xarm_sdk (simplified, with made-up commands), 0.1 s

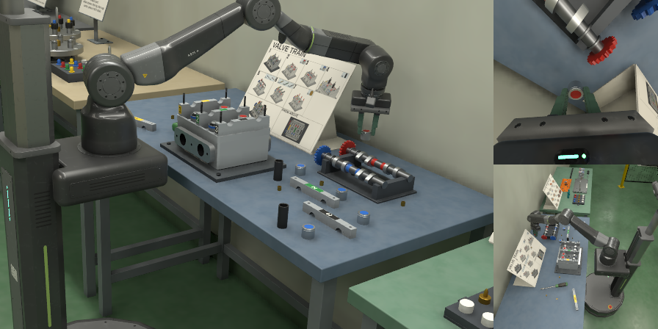R 782 -240 93, 17 18 -97, -73 69 0, 29. Base. Camera -647 -1530 695, 57 74 -36, 81 -59 5
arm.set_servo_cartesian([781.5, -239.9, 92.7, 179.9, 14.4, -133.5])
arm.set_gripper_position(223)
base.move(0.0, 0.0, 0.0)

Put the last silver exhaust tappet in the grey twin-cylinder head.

arm.set_servo_cartesian([748.3, -225.3, 133.9, 179.8, 14.4, -129.0])
arm.set_gripper_position(146)
base.move(0.1, 0.2, 0.0)
